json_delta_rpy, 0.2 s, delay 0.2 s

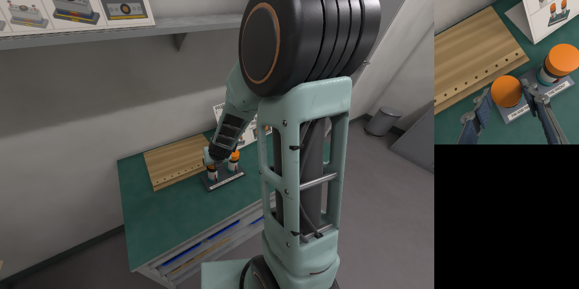R 495 114 156, 51 8 -86, 15 -99 -1, 53. Base. Camera 2 129 735, 72 -5 -69, -7 -100 0

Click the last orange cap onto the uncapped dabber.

{"arm": {"position": {"x": 0.0, "y": 0.1, "z": 1.5}, "grip": 0.49}}
